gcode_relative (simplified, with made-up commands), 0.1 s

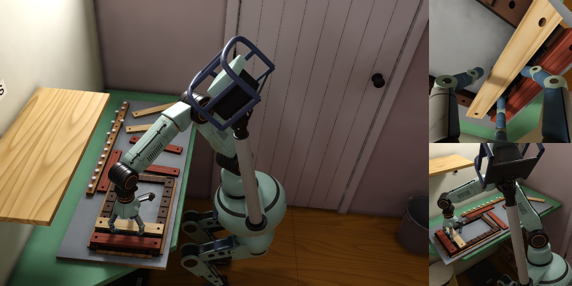R 379 328 59, 0 0 -100, 10 99 0, 74, tips 0 -42 147, 41 25 147, -38 24 147. Base. Camera 182 1256 1262, -7 -76 -65, -100 3 6

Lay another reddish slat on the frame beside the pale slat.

G91 G1 X-0.2 Y-0.1 Z1.9 A1.5 B0.0 C0.0 S69.3
